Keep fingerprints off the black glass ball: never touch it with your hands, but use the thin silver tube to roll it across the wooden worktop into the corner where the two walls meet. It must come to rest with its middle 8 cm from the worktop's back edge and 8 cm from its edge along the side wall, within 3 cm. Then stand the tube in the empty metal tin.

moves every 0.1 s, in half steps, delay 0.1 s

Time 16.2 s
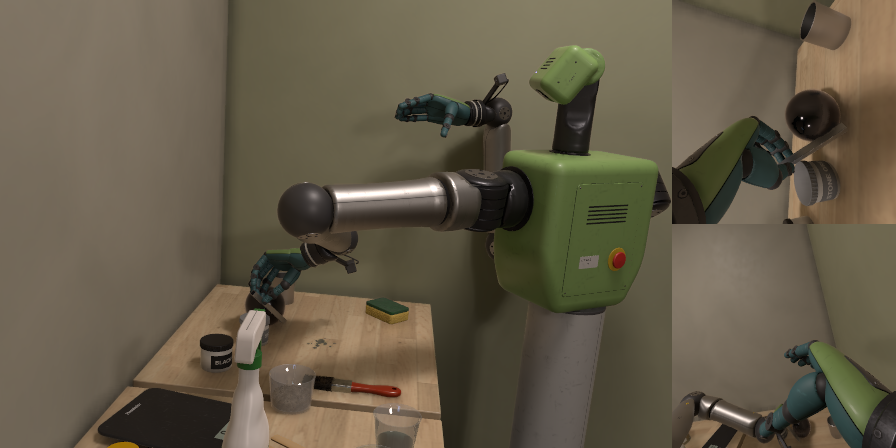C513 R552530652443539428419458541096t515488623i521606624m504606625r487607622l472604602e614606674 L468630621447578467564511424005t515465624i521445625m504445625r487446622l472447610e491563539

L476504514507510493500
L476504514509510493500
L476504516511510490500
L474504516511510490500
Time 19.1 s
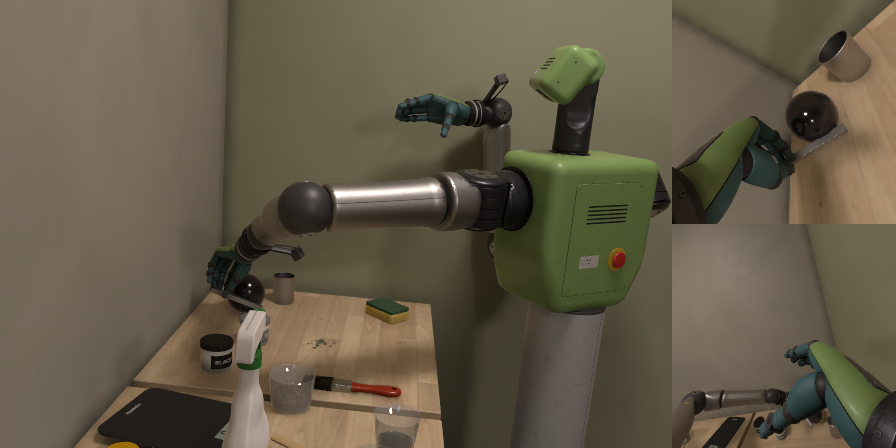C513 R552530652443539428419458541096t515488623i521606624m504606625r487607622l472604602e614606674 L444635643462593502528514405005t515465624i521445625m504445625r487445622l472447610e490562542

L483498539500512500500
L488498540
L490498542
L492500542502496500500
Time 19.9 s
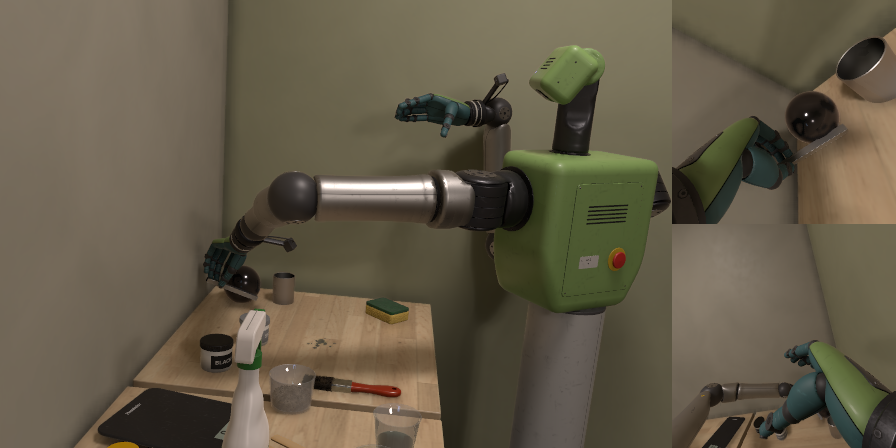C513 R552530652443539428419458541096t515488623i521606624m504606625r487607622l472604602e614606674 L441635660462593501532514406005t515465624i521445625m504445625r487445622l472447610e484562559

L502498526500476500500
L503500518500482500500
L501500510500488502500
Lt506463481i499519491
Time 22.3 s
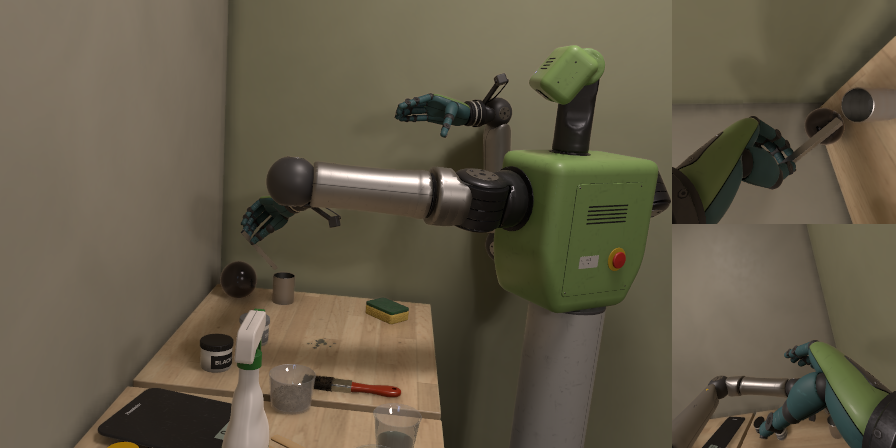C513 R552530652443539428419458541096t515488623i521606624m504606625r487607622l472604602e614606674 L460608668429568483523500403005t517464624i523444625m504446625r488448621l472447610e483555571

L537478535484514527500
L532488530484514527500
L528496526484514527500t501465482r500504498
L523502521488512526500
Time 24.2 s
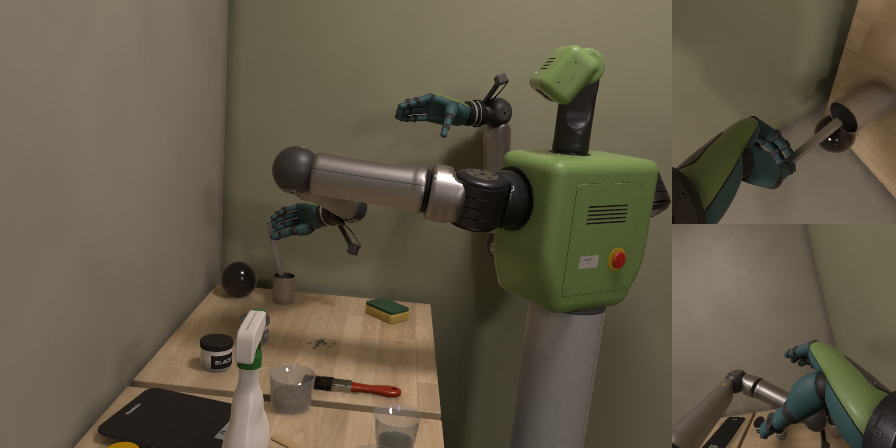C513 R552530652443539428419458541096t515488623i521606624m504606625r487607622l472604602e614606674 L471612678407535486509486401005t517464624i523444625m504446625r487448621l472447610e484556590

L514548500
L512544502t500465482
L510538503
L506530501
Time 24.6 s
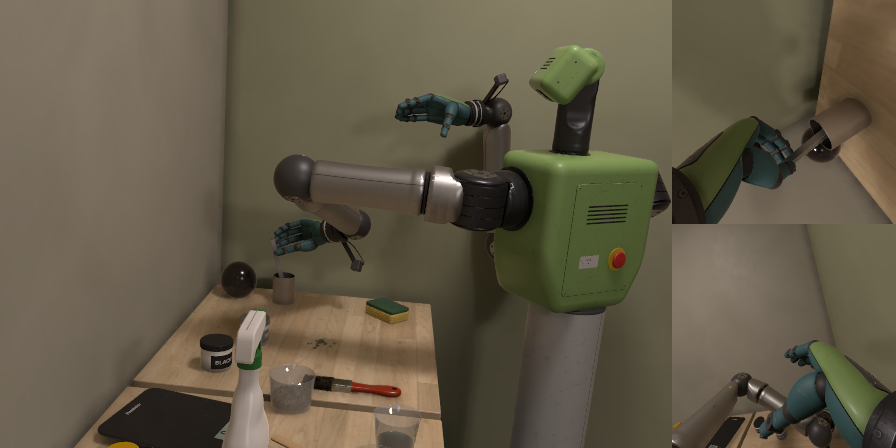C513 R552530652443539428419458541096t515488623i521606624m504606625r487607622l472604602e614606674 L474622678407534486509485402005t517464624i523444625m504446625r487448621l472447610e485560595

L506522499
L504514499e501500508
L502508502
hold
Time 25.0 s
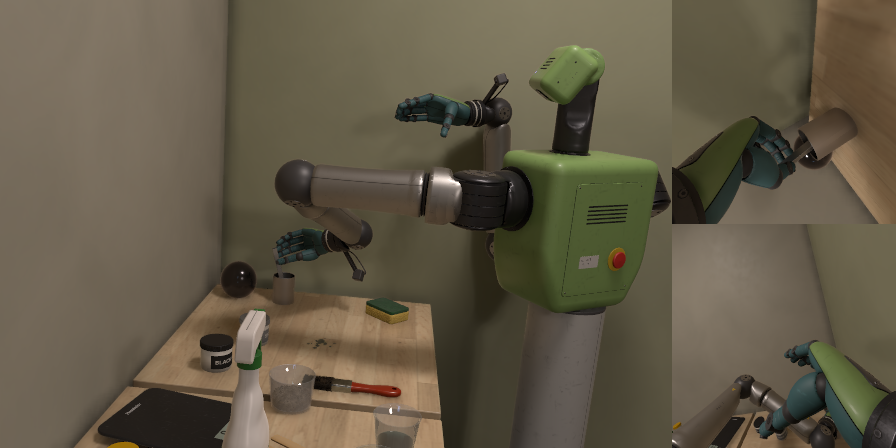C513 R552530652443539428419458541096t515488623i521606624m504606625r487607622l472604602e614606674 L475626678407534486509485402005t517464624i523444625m504446625r487448621l472447610e485561596

hold
hold
Lt499481493i498512495m500505498r501502499
Lt501500500i500501500m500501500r500501500
Lt500501500i500499500m500499500r500499500l500499500
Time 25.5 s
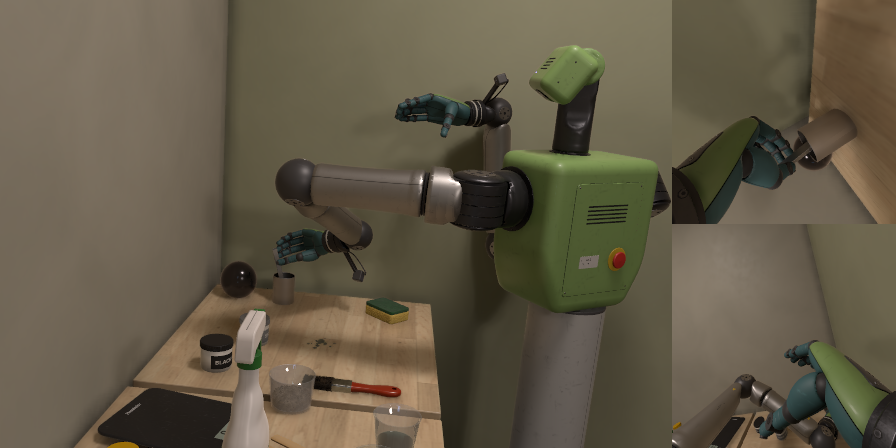C513 R552530652443539428419458541096t515488623i521606624m504606625r487607622l472604602e614606674 L475626678407534486509485402006t517466625i523443625m504445625r488447621l472447610e485561597

Lt500501500i500498500m500498500r500498500l500498500
Li500498500m500497500r500497500l500497500
Lt500501499i500497500m500497500r500497500l500496500
Lt499506499i500492500m500492500r500491500l500492500
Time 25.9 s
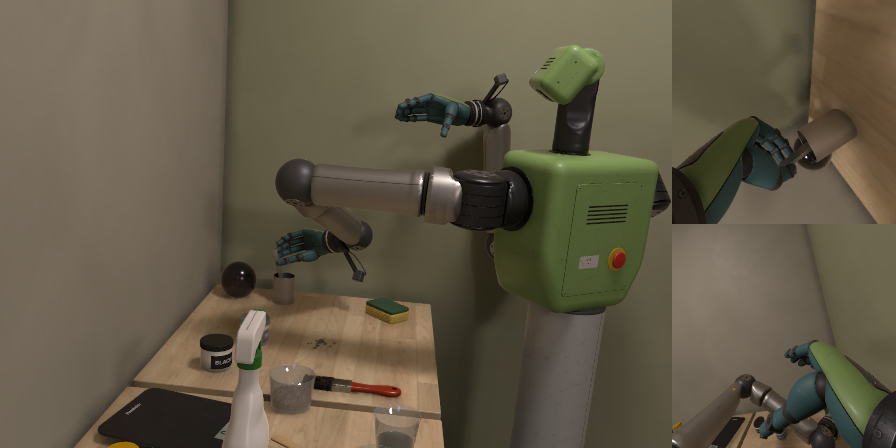C513 R552530652443539428419458541096t515488623i521606624m504606625r487607622l472604602e614606674 L475626678407535486509485402011t517467624i523441625m504442625r488445621l472444609e485561597

Lt499505500i499493500r500491500l500492500
Li499497500r500492500l500493500
Lt499500500i499500500l500494500
Lm500499500
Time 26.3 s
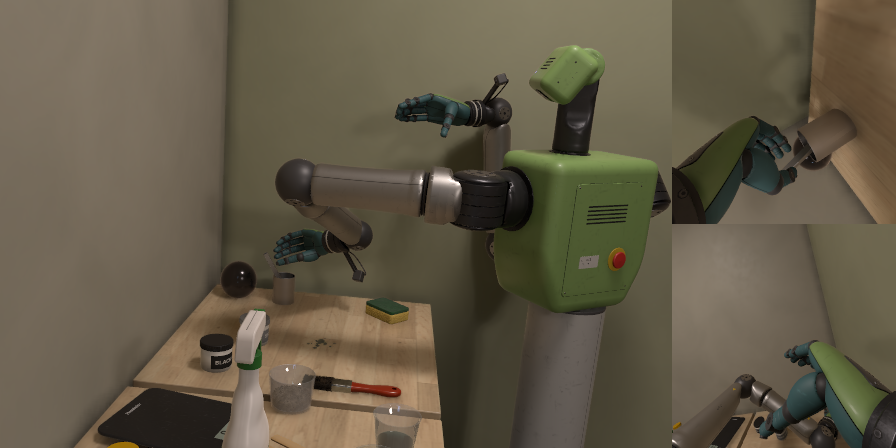C513 R552530652443539428419458541096t515488623i521606624m504606625r487607622l472604602e614606674 L475626678407535486509485402022t516472624i522435625m504435625r488435621l472434610e485561597

Li499500500
hold
hold
L504496499t500506500i500494500m500494500r500494500l501494500
L510492499t500512500i500488500m500488500r500488500l501488500
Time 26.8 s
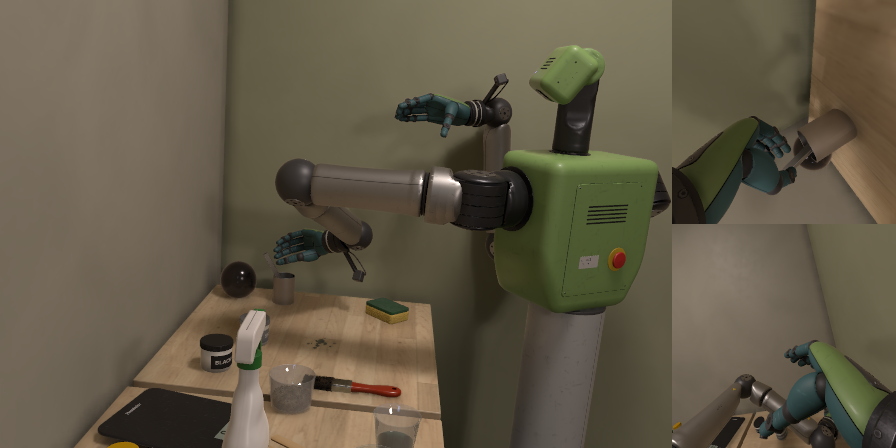C513 R552530652443539428419458541096t515488623i521606624m504606625r487607622l472604602e614606674 L475626678407534486509485402025t515473624i521433625m504433625r488433621l472431610e485561597

L518484499t500516500i500484500m500484500r500487501l500486500
L528478498t500515500i500486500m500486500r500486500l500489500
L537468493
L542460486l501496500
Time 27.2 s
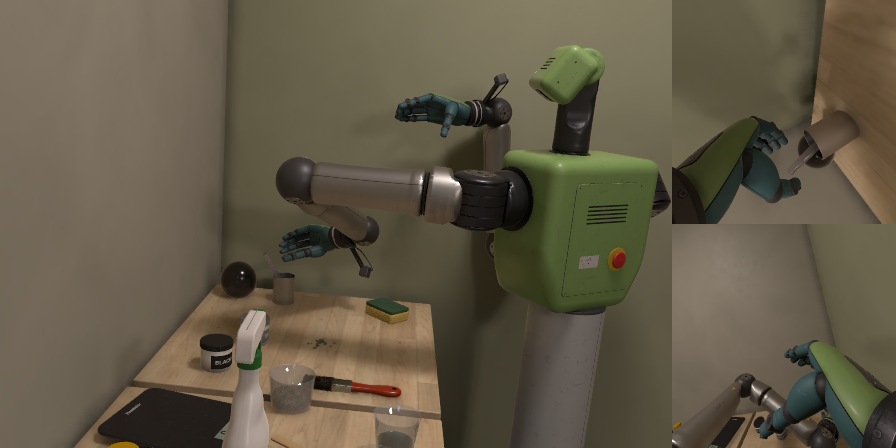C513 R552530652443539428419458541096t515488623i521606624m504606625r487607622l472604602e614606674 L481621677407535486509485402060t515491624i521416625m504416625r487416622l472415610e486560597

L547452475l500497500
L552452466e499476492
L551454458e499478490
L550462451l500498499e498484488
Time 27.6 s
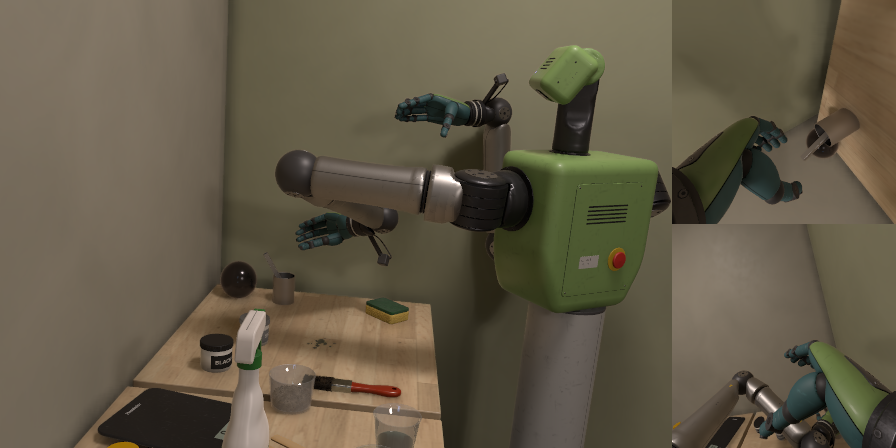C513 R553530652443539428419458541096t515488623i521606624m504606625r487607622l472604602e614606674 L492611670407535487509485401062t515492624i521415625m504415625r487414621l472412610e485556595

L545472447
L538480454l500500499
L525488466l500501500
L515496478
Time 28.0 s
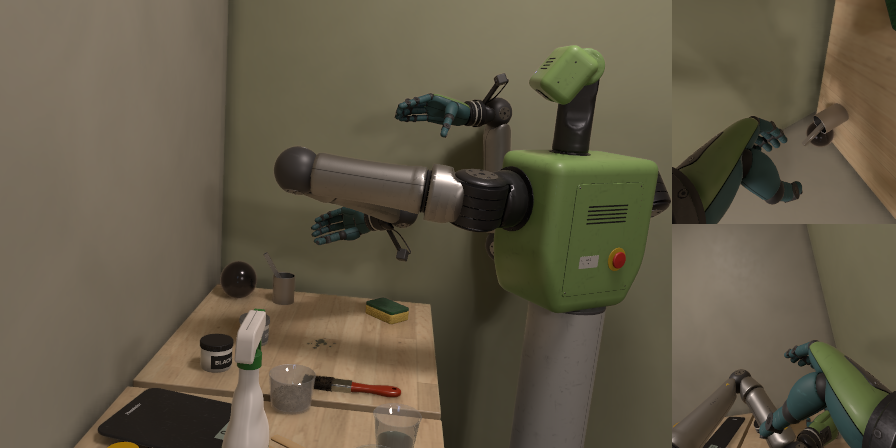C513 R553530652443539428419458541096t515488623i521606624m504606625r487607622l472604602e614606674 L500606660407535487509485401062t515492624i521415625m504415625r487414621l472412609e485555593

L507500489
hold
hold
hold
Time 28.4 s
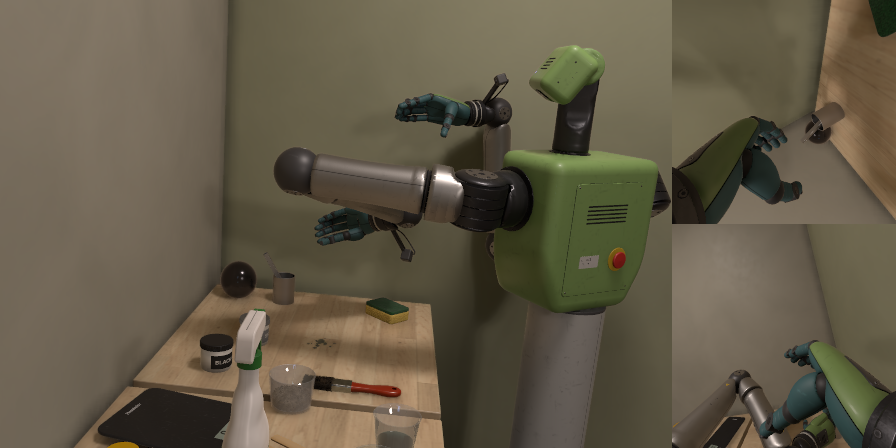C513 R552530652443539428419458541096t515488623i521606624m504606625r487607622l472604602e614606674 L501606659407534486509485402062t515492624i521415625m504415625r487414621l472412609e485555592

L500500500
hold
hold
hold
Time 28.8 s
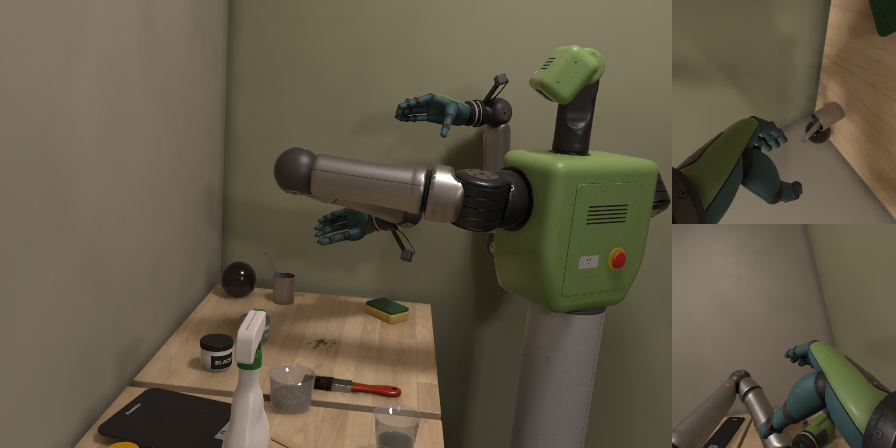C513 R552530652443539428419458541096t515488623i521606624m504606625r487607622l472604602e614606674 L501606659407534486509485402062t515492624i521415625m504415625r487414621l472412609e485555592

hold
hold
hold
hold
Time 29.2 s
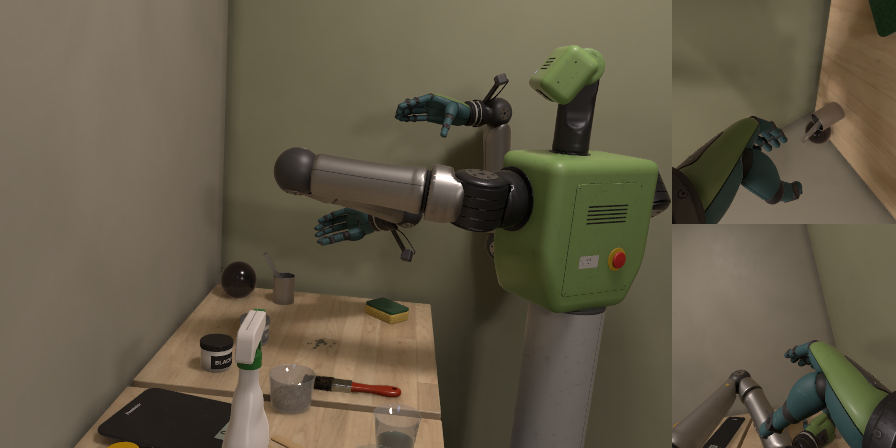C513 R552530652443539428419458541096t515488623i521606624m504606625r487607622l472604602e614606674 L501606659407534486509485402062t515492624i521415625m504415625r487414621l472412609e485555593

done
